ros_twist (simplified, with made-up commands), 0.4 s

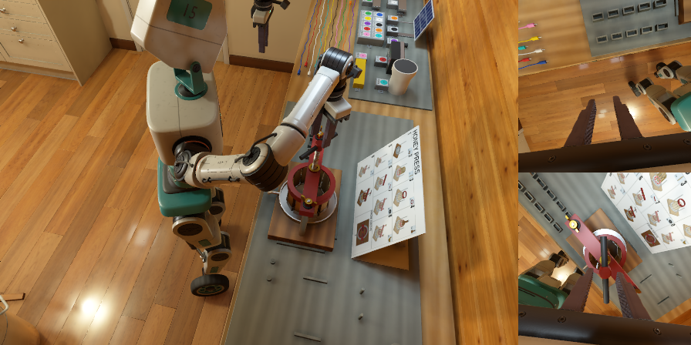R 425 -218 399, 0 0 -100, 32 -95 0, 44. L 361 361 317, 1 1 -100, -43 -90 -1, 34. Base. Camera 131 -867 1178, 10 58 -81, 99 -17 0

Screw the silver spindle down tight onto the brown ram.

right_twist: {linear: {x: 0.002, y: -0.002, z: -0.011}, angular: {x: 0.00, y: 0.00, z: 0.13}}
right_gripper: {position: 0.044}
left_twist: {linear: {x: 0.000, y: 0.000, z: 0.000}, angular: {x: 0.00, y: 0.00, z: 0.00}}
left_gripper: {position: 0.034}
cmd_vel: {linear: {x: 0.000, y: 0.000}, angular: {z: 0.000}}
